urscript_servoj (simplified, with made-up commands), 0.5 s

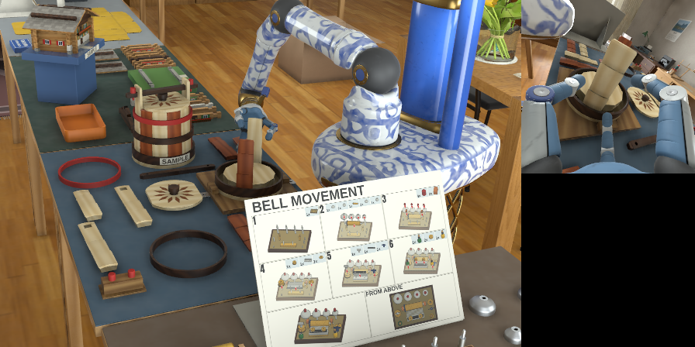R joints 95 74 -2 81 37 105 -73, 169 -310 105, 65 75 -11, 75 -66 -8, 78, tips 0 -46 147, 39 23 147, -44 23 147. Torso joints 575. Base. Camera 1390 1041 899, -61 -65 -44, -74 67 4
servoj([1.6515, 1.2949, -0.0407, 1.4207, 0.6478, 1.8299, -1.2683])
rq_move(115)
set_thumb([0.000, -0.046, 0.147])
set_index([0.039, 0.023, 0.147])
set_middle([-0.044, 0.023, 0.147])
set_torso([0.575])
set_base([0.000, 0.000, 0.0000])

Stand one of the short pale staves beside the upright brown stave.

servoj([1.3497, 0.7250, -0.3528, 1.8683, 0.6705, 1.4381, -0.6116])
rq_move(185)
set_thumb([0.000, -0.028, 0.147])
set_index([0.023, 0.014, 0.147])
set_middle([-0.023, 0.013, 0.147])
